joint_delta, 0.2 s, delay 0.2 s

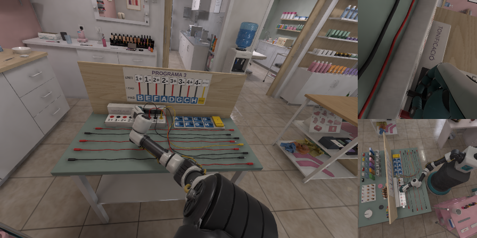R joints 22 36 79 -21 -45 -13, 557 -619 57, 10 -89 -44, 99 10 3, 0, tips 17 37 106, 18 57 109, 7 45 62, -10 43 56, -22 41 51. Torso joints 244. Base. Head -62 34. Camera 93 -82 574, 31 -73 -60, -88 -46 11

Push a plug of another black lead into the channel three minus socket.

R492494479477527531501t505527478i507472476m500500500r500499500l501500500 B500500500
